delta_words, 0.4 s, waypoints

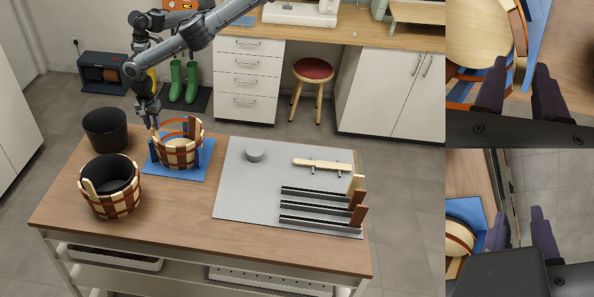R -341 875 1445, 0 100 0, 9 0 100, 25. L -283 996 1170, 9 100 -2, -98 9 18, 30. Base. Camera 1155, 1 69 72, 100 -1 0

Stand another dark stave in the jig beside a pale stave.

R right 0 L right 58 up 35 near 26 cw 7 tipleft 1 B500500500
